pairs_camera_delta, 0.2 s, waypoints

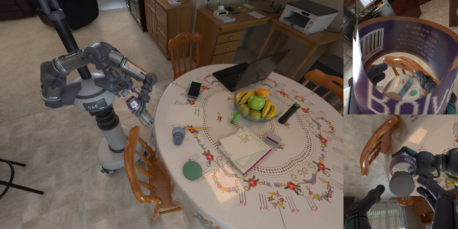R -203 -97 658, 44 72 53, 62 -67 41, 43, tips 0 -27 96, 8 27 96, -8 27 96. L -163 -9 714, -34 92 -22, -69 -8 72, 38, tips 0 25 94, 8 -23 96, -8 -26 96. Camera 764, 2 -62 -78

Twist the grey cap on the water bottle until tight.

R: position x=+1 y=-1 z=+1 rotation rx=-11.5 ry=-18.2 rz=-14.0 grip=+1 thumb thumb_x=+0 thumb_y=+0 thumb_z=+0 index index_x=+0 index_y=+0 index_z=+0 middle middle_x=+0 middle_y=+0 middle_z=+0 | L: position x=+0 y=+0 z=+0 rotation rx=+0.0 ry=+0.1 rz=-0.1 grip=-15 thumb thumb_x=+0 thumb_y=-35 thumb_z=-17 index index_x=+0 index_y=+31 index_z=-12 middle middle_x=+0 middle_y=+33 middle_z=-15
